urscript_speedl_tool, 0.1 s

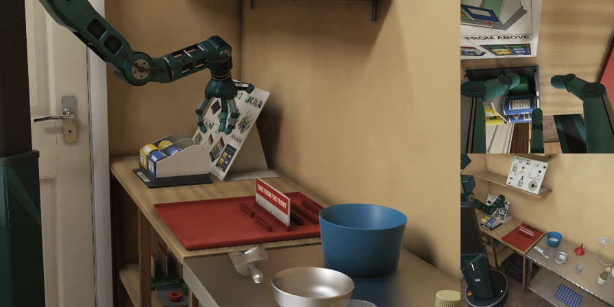R -29 423 2240, -4 100 -7, -22 -8 -97, 60, tips 0 -38 153, 28 16 153, -39 23 153. Base. Camera 587, 0 22 98, 100 -1 0

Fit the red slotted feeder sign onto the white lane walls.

speedl(in_tool([0.181, 0.189, 0.049, -0.14, 0.09, 0.06]), a=5)
rq_move(183)
set_thumb([0.000, 0.041, 0.000])
set_index([0.031, 0.013, 0.001])
set_middle([0.039, -0.017, 0.000])
set_base([0.000, 0.000, 0.00])
